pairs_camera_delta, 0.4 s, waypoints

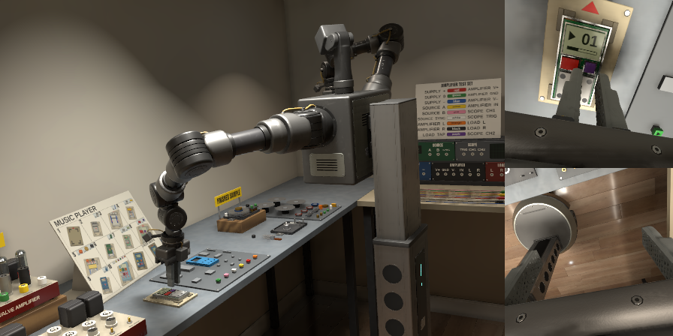R 356 -217 2244, 9 98 16, 55 -19 82, 110. L -240 345 1577, -1 97 22, 51 -19 84, 16. Base. Camera 623, -9 -98 -16

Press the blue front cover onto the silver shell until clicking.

R: position x=+0 y=+0 z=+0 | L: position x=+13 y=-16 z=+66 rotation rx=-1.1 ry=+0.6 rz=-1.7 grip=+40 | base forward=+0 left=+0 turn_left=+0.0
